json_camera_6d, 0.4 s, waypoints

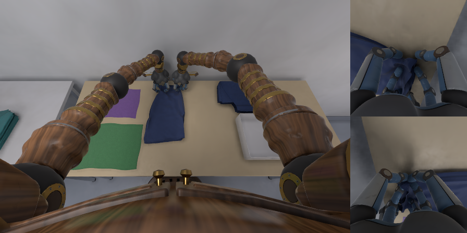R 35 -224 1109, -5 47 88, -64 66 -39, 9, tips 0 -13 174, 8 -2 171, -1 15 174, -13 0 174. L -107 -227 1120, 1 51 86, -77 -55 34, 54, tips 0 37 177, 36 0 177, 1 -37 177, -36 0 176. Base. Camera 1705, 0 -46 -89
{"right": {"position": [0.035, -0.224, 1.109], "rotation": [0.764, 0.587, -0.268, -0.643, 0.658, -0.393], "gripper": 0.009, "thumb": [0.000, -0.013, 0.174], "index": [0.008, -0.002, 0.171], "middle": [-0.001, 0.015, 0.174], "ring": [-0.013, 0.000, 0.174]}, "left": {"position": [-0.107, -0.227, 1.120], "rotation": [-0.644, 0.660, -0.387, -0.765, -0.549, 0.337], "gripper": 0.054, "thumb": [0.000, 0.037, 0.177], "index": [0.036, 0.000, 0.177], "middle": [0.001, -0.037, 0.177], "ring": [-0.036, 0.000, 0.176]}, "base": [0.000, 0.000, 0.000]}

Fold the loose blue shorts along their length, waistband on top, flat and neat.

{"right": {"position": [0.035, -0.224, 1.109], "rotation": [0.764, 0.586, -0.271, -0.643, 0.657, -0.393], "gripper": 0.000, "thumb": [0.000, 0.004, 0.161], "index": [-0.014, 0.000, 0.154], "middle": [0.000, -0.015, 0.153], "ring": [0.016, 0.000, 0.152]}, "left": {"position": [-0.108, -0.226, 1.121], "rotation": [-0.644, 0.660, -0.387, -0.765, -0.551, 0.334], "gripper": 0.009, "thumb": [0.000, 0.019, 0.172], "index": [0.013, 0.000, 0.169], "middle": [0.000, -0.012, 0.169], "ring": [-0.013, 0.000, 0.169]}, "base": [0.001, 0.000, 0.000]}
